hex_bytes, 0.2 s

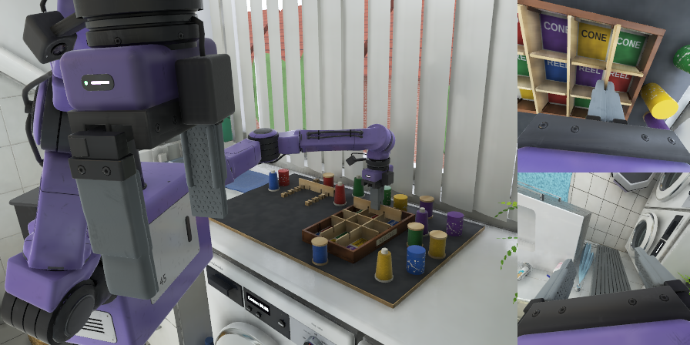R -66 128 255, 0 100 0, 32 0 95, 94. L 323 547 1185, -1 100 0, 76 0 65, 3. Base. Camera 622, -2 33 94, 100 7 0

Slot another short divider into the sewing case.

8008008008008008000007FF801883800800800FFF800800800
